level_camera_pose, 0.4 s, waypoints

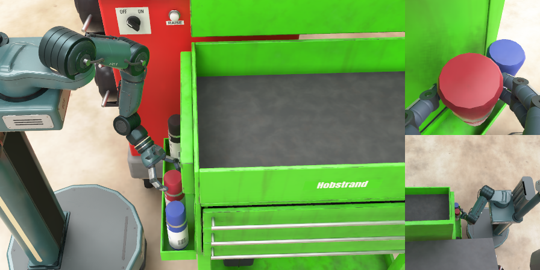R -104 1162 784, 60 58 -56, -68 0 -73, 58, tips 0 -38 122, 10 34 123, -10 34 123. Camera 1856, -1 77 64, 100 1 0
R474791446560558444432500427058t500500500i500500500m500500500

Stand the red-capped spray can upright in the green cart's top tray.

R470771447560557444432500427043t500524496i500479496m500479496
